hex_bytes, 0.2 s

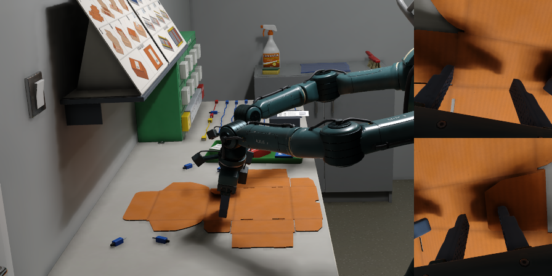R 21 635 1714, -33 88 -34, -3 35 94, 40. L 11 630 1581, -16 95 26, 15 -24 96, 75. Base. Camera 667, -2 28 96, 100 6 0

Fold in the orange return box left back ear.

800800800800800800A1E7DD6F18049137247CF300800800800
